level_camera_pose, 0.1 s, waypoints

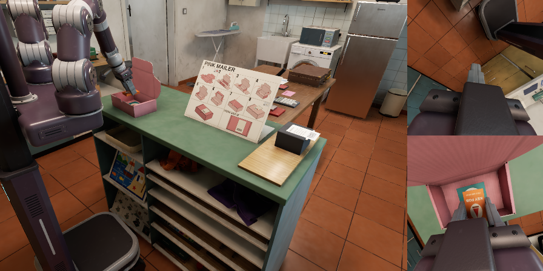R -356 444 1208, 28 93 24, 68 -2 -73, 44. L -802 421 1252, 2 97 -23, 10 -23 -97, 0. Base. Camera 551, 2 50 87, 100 -4 0
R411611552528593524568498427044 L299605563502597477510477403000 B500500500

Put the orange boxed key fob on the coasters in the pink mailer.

R403611558525593527574500432035 L300605563502597477509477403000
